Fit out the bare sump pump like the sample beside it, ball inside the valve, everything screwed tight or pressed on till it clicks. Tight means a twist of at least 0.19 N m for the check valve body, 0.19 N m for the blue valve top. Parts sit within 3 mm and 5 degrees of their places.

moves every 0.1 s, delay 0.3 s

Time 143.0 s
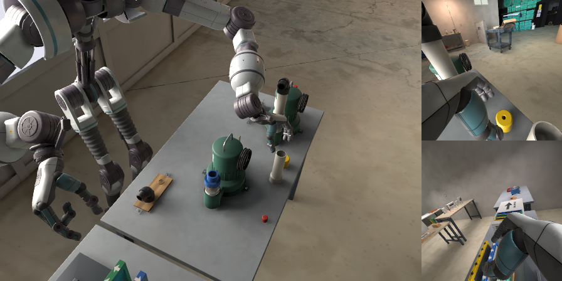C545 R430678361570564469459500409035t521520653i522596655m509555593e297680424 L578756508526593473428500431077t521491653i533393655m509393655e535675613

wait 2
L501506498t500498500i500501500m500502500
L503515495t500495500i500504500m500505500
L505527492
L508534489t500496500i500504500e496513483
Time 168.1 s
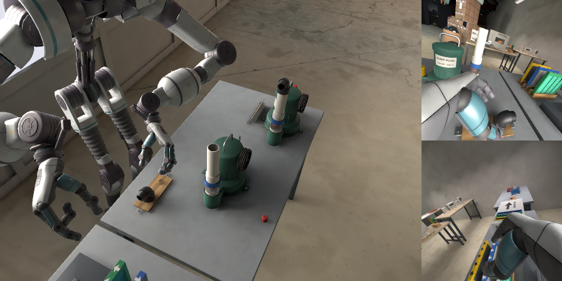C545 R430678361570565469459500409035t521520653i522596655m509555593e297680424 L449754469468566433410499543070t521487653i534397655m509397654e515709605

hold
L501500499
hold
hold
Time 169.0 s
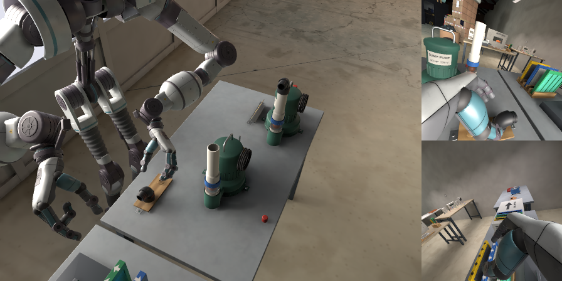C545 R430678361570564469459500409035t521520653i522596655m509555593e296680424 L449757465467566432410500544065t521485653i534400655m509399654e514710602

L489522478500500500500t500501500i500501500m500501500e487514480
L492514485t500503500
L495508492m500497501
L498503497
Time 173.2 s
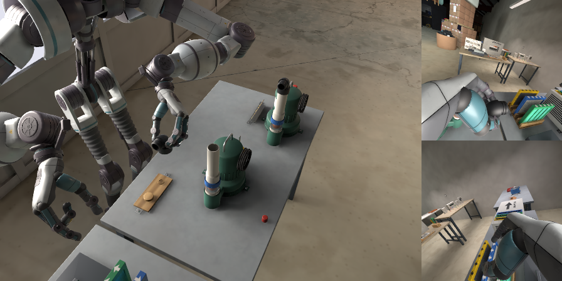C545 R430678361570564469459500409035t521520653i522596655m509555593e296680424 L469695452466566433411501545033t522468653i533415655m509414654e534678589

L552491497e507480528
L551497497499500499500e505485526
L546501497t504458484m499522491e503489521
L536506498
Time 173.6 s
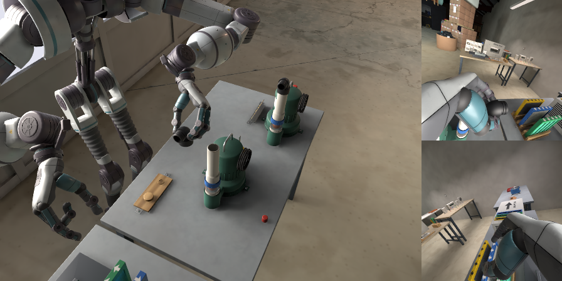C545 R430678361570564469459501409035t521520653i522596655m509555593e296680424 L489688451466566433411500546033t522468653i533415655m509414654e538667600

L526505498
L514505499
L506504500
L501503500
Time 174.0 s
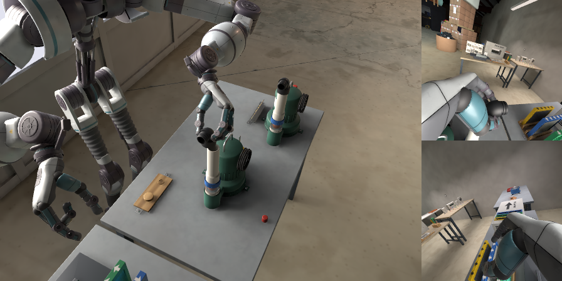C545 R430678361570564469459500409035t521520653i522596655m509555593e296680424 L504689450466566433411501546033t521468653i533415655m509415654e539664607

L501502500
hold
hold
hold
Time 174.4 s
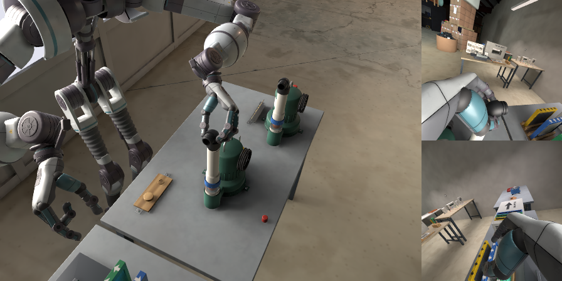C545 R430678361570564469459500409035t521520653i522596655m509555593e296680424 L506691450467566432411502546033t521468653i533415655m509415654e539665607

L499501500
L499503500500499500500
L499505500
L500507500499499501500
L500508500
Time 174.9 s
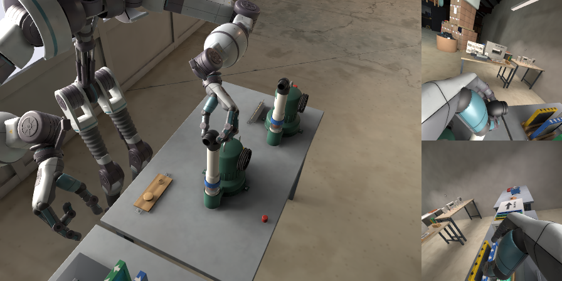C545 R430678361570564469459500409035t521520653i522596655m509555593e297680424 L506691450467566432411502545033t521468653i533415655m509415654e539665607

L500509500
L500507500
L500506500
hold
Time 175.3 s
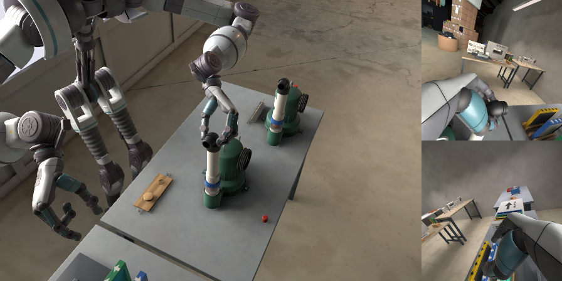C545 R430678361570564469459500409035t521520653i522596655m509555593e296680424 L506694450467565431410501544033t521468653i533415655m509415654e538668608

L500501500
hold
hold
L500503500t504455481i497525492m499524490
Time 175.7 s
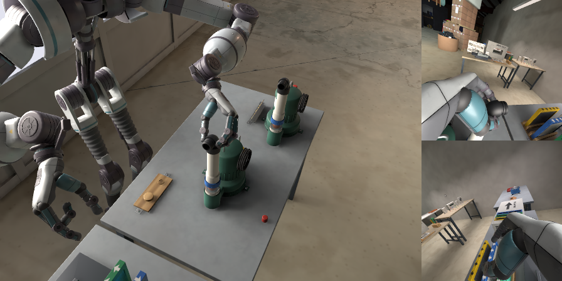C545 R430678361570564469459500409035t521520653i522596655m509555593e297680424 L506696450467565431410501544033t521468653i533415655m509414654e537669608

L500507500e499501500
L500512500e499503500
L500513500t505454481i498526492e498505501
L500515500e497508501
L500515500e497508501
L500518500e497509500
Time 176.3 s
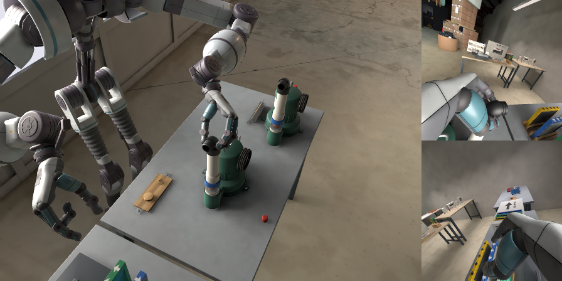C545 R430678361570564469459500409035t521520653i522596655m509555593e296680424 L506699450467565431410501544033t521468653i533415655m509414654e537670608

L500519499t504454480i495526491e497509500
L500519499e498508499
L500519499502499501500e498507498
hold
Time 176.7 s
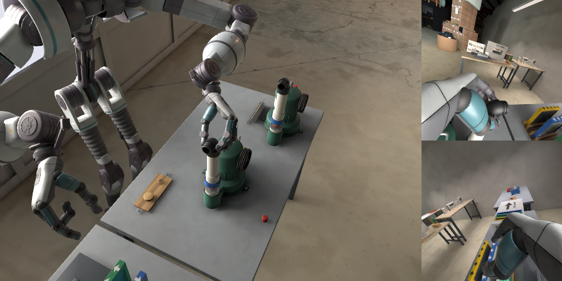C545 R430678362570564469459500409035t521520653i522596655m509555593e296680424 L506700450467564430411503545033t524468653i536414655m510414654e536671609

hold
L500516498
L500512498
L500507498
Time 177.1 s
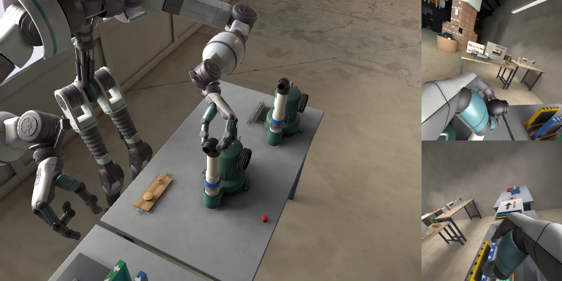C545 R430678362570564469459500409035t521520653i522596655m509555593e296680424 L506700450468564430411504545033t525467652i535414655m511414654e536671609

L500501498
L500499498
L500497499
hold
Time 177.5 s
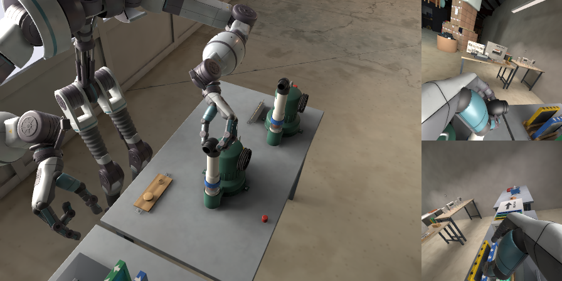C545 R430678362570564469459500409035t521520653i522596655m509555593e296680424 L506700450467564431411503545033t524467652i534414655m510414654e537671609

hold
L500498500
L500498500
Lt504464487i498520494m499519493
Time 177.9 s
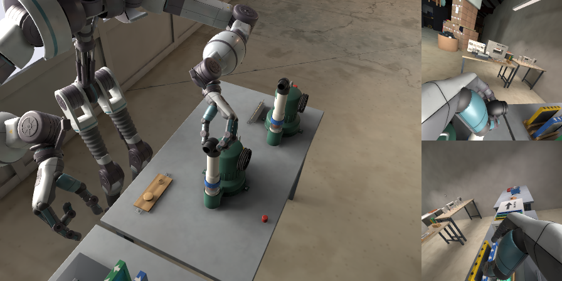C545 R430677361570564469459500409035t521520653i522596655m509555593e297680424 L506699450467565431410501544033t522467652i533414655m509414654e537671608

Lt501487497i500507498m500507498
Lt501500500i500499500m501500500
Lt501500500m500499500
Lt501500500i500499500m500499500
Li500499500m500499500
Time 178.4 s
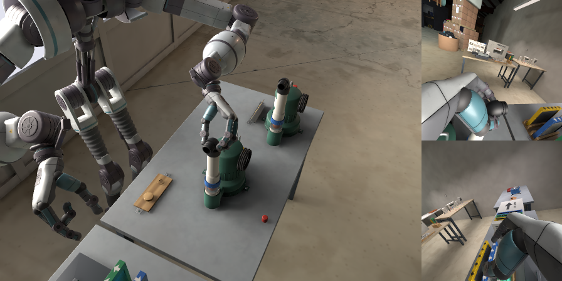C545 R430677361570564469459500409035t521520653i522596655m509555593e297680424 L506699450467565431410501544035t521469653i533414655m509414655e537670608

Lt501501500i500497500m500497500
Lt501507500i500493500m500493500
Lt500510500i500492500m500492500
Lt500508500i500496500m500495500
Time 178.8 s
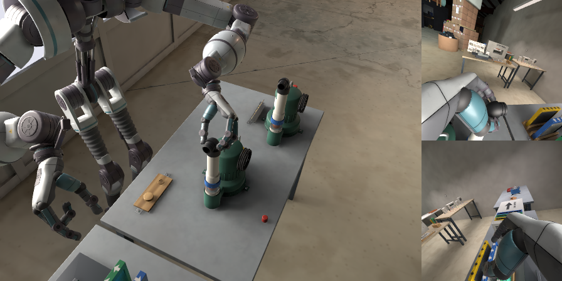C545 R430677361570564469459500409035t521520653i522596655m509555593e296680424 L506698450467565431410502544039t521471653i533411655m509411655e537670608

Lt500503500m500499499
Lm500501499
L500500500t500501501i501499500m500499500
L501498502t500504500i501495499m500495500
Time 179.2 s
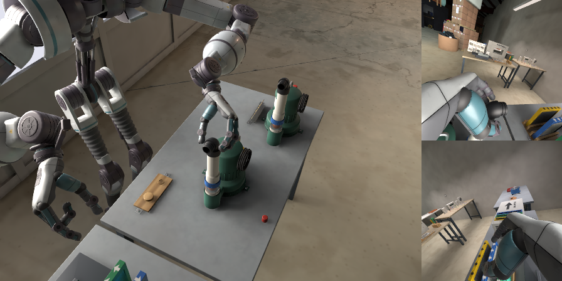C545 R430678361570564469459500409035t521520653i522596655m509555593e296680424 L506699450467565431410501544054t522479653i533405655m509405654e537670608

L502494505t500506500i500494499m500494500
L504489509i500495500
L506484512e503486512
L507482514e504483514
L506482514e503484515
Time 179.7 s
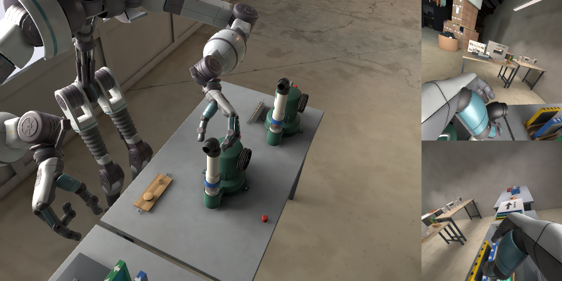C545 R430678361570564469459501409035t521520653i522596655m509555593e296680424 L507696452467565431410501544064t521484653i534400654m509400654e537669610

L504487511
L504490507
L502496503
hold
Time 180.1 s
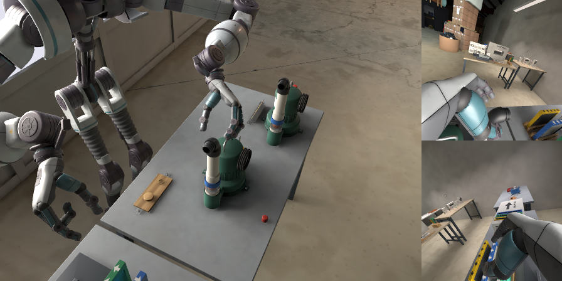C545 R430677361570564469459500409035t521520653i522596655m509555593e296680424 L509689457468565431410502544066t521485653i534399655m509399654e538663616

hold
hold
Lt500501500i500499500m500501500
Lt500507501i497492501m498512497
Lt500517501i493481501m498536476
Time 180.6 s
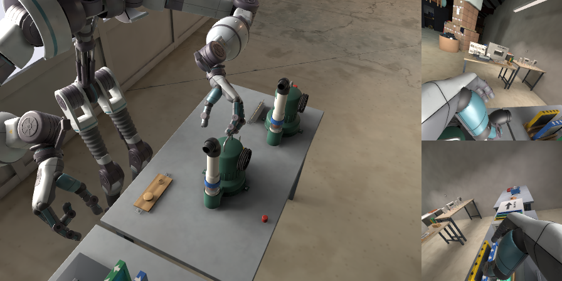C545 R430678361570564469459500409035t521520653i522596655m509555593e296680424 L510688458467565431410501544066t521485653i534399655m509399654e538662617

Lt500524499i493476499m499542453
Lt500521498i492481497m500530447
Li494491497m501512464
Lm501503485
Lm501501495
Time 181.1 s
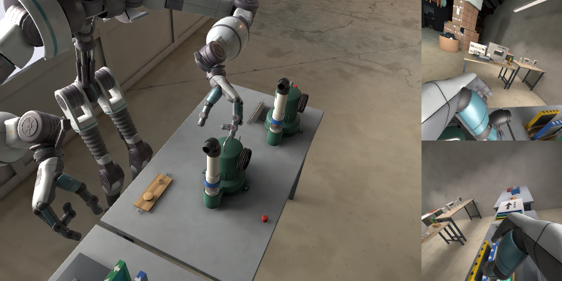C545 R430678361570564469459500409035t521520653i522596655m509555593e296680424 L510688458467565431410501544077t521505654i527376655m507440619e538662617

hold
L501499499500501499500t500497501i499503501
L504496497501502498500t500494501i499506501
L510492494501504497500t500491501i499509501
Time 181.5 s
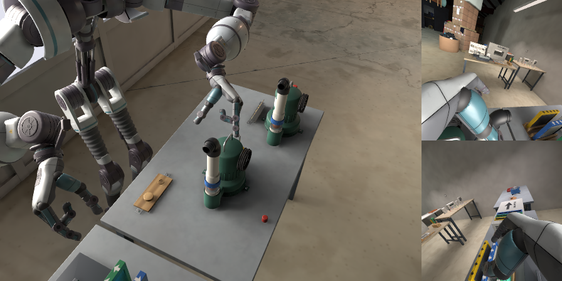C545 R430678361570564469459500409035t521520653i522596655m509555593e296680424 L510688458467565431410501544084t521514652i522373654m509446594e538662617

L516487491502507496500t500489501i500510500
L523485487503510494500t500489500i500505498
L529482483503513492500t500489500e507468491
L533485479503515491500t500490500i500503499e507466487
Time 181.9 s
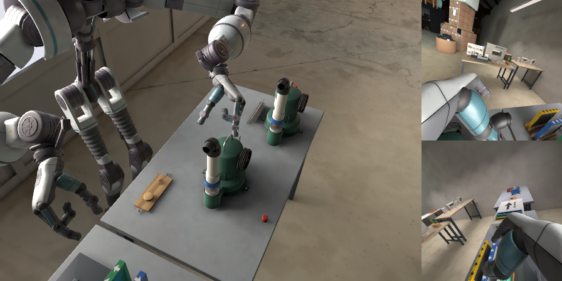C545 R430678361570564469459500409035t521520653i522596655m509555593e297680424 L513686456466567434413504549068t521504653i521385657m509446593e539658616

L536490478504515490500t500490500i500506500e507467483
L535501478504515490500t500489500i500510500e505474479
L534509479504515490500t500490500i500511500
L532516480503515490500t500491500i500511500
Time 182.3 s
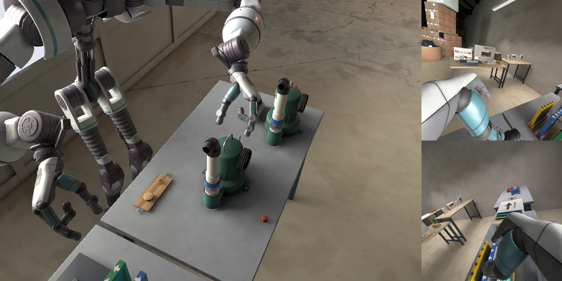C545 R430678361570564469459500409035t521520653i522596655m509555593e297680424 L526680449463575445425511565053t521491653i521391655m509446593e542646611

L529526482503515490500t500498500i500506500
L525533484504515490500t500491499i501512499m500500498
L521536486504515490500t500502500i500501500m499500500
L517539488504516490500t500499500i500502500
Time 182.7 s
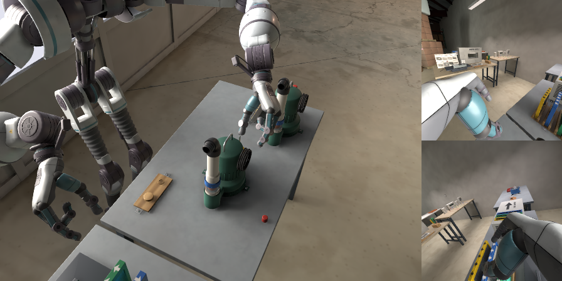C545 R430678361570565469459500409035t521520653i522596655m509555593e297680424 L539687441463582457443516581036t521481653i521403655m509446593e543640601

L515541490503516489500t500498500i500502500m500500501
L513542491503515489500t501479496i502521496m500500497e495523475
L511544492504515490500t500499500i500501500m501500500e494522474
L510543492504515490500t500503501i499495501m500500501e493522473
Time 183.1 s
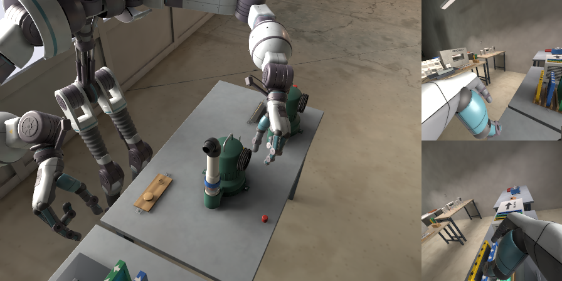C545 R430678361570565469459500409035t521520653i522596655m509555593e297680424 L547703437466589470465517592032t521479653i522407654m508446593e543647590

L509544493504515489500m500500502e492524473
L508544493504515489500e490522473
L506544494504515490500e489521472
L505544495504515490500e488520472
